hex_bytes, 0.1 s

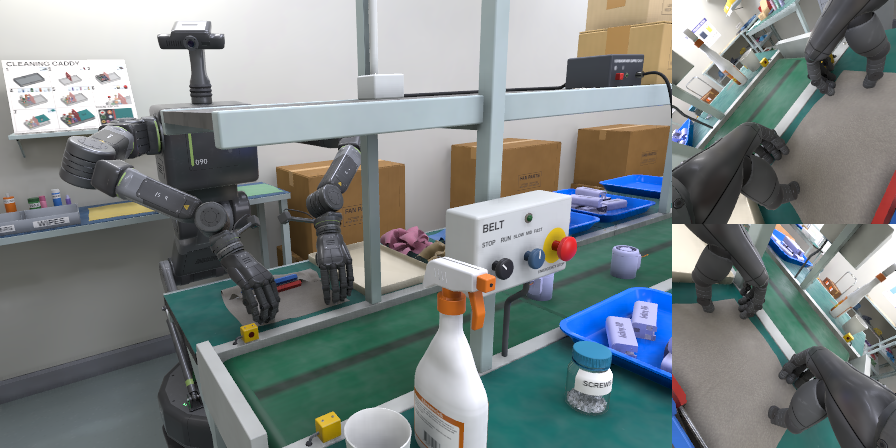R -185 445 915, -1 100 1, 81 1 -58, 41, tips 15 19 125, 21 74 126, 4 75 125, -13 75 122, -27 77 109. L -39 446 995, 0 100 0, -14 0 99, 41, tips 15 -19 124, 21 -75 125, 4 -75 125, -12 -76 121, -28 -78 109. Base. Camera 461, -1 27 96, 100 5 0

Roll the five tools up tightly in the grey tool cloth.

80080080080080080092D800800800800800800800800800800800800800800800800800800800800800927800800800800800800800800800800800800800800800800800800
